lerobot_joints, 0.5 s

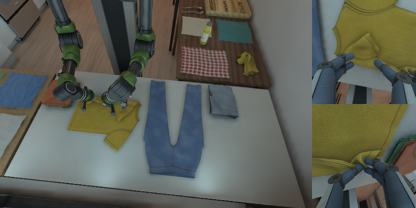R joints -17 7 90 30 -112 112, 398 -101 37, -34 -32 -89, 24 -94 24, 0, tips 0 -7 143, 12 9 145, -12 6 145. L joints -7 5 103 40 -101 122, 459 103 100, -19 0 -98, 18 -98 -3, 45, tips 0 32 146, 12 -31 147, -12 -31 147. Torso joints 657. Base. Camera 826 329 838, -48 -2 -88, -11 99 3
{"right_j1.pos": -16.9, "right_j2.pos": 6.9, "right_j3.pos": 89.7, "right_j4.pos": 30.3, "right_j5.pos": -112.5, "right_j6.pos": 111.6, "right_grip.pos": 0, "right_thumb_x.pos": 0.0, "right_thumb_y.pos": -7.1, "right_thumb_z.pos": 143.1, "right_index_x.pos": 11.5, "right_index_y.pos": 8.5, "right_index_z.pos": 145.5, "right_middle_x.pos": -11.5, "right_middle_y.pos": 6.5, "right_middle_z.pos": 145.3, "left_j1.pos": -6.8, "left_j2.pos": 5.2, "left_j3.pos": 103.4, "left_j4.pos": 40.1, "left_j5.pos": -101.5, "left_j6.pos": 122.0, "left_grip.pos": 36, "left_thumb_x.pos": 0.0, "left_thumb_y.pos": 31.9, "left_thumb_z.pos": 145.8, "left_index_x.pos": 11.5, "left_index_y.pos": -30.6, "left_index_z.pos": 146.8, "left_middle_x.pos": -11.5, "left_middle_y.pos": -30.6, "left_middle_z.pos": 146.9, "t1.pos": 657.2, "forward.pos": 0.0, "left.pos": 0.0, "turn_left.pos": 0.0}

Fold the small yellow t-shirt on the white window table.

{"right_j1.pos": -16.9, "right_j2.pos": 6.7, "right_j3.pos": 90.0, "right_j4.pos": 30.3, "right_j5.pos": -112.6, "right_j6.pos": 111.7, "right_grip.pos": 0, "right_thumb_x.pos": 0.0, "right_thumb_y.pos": -5.1, "right_thumb_z.pos": 142.3, "right_index_x.pos": 11.5, "right_index_y.pos": 5.3, "right_index_z.pos": 144.2, "right_middle_x.pos": -11.5, "right_middle_y.pos": 4.7, "right_middle_z.pos": 144.6, "left_j1.pos": -6.9, "left_j2.pos": 4.9, "left_j3.pos": 104.3, "left_j4.pos": 39.9, "left_j5.pos": -101.5, "left_j6.pos": 122.3, "left_grip.pos": 36, "left_thumb_x.pos": 0.0, "left_thumb_y.pos": 32.0, "left_thumb_z.pos": 145.7, "left_index_x.pos": 11.5, "left_index_y.pos": -30.7, "left_index_z.pos": 146.7, "left_middle_x.pos": -11.5, "left_middle_y.pos": -30.7, "left_middle_z.pos": 146.8, "t1.pos": 657.2, "forward.pos": 0.0, "left.pos": 0.0, "turn_left.pos": 0.0}
